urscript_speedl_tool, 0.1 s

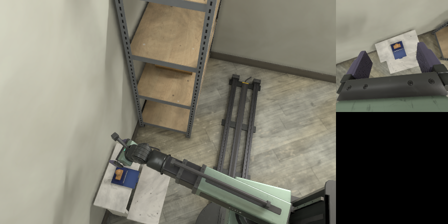R -209 1135 417, -62 73 29, 42 0 91, 94. Base. Camera 2129, 0 88 48, 100 0 0

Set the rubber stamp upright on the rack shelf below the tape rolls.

speedl(in_tool([-0.069, 0.000, 0.071, 0.00, 0.00, 0.00]), a=5)
rq_move(0)
set_base([0.000, 0.000, 0.00])
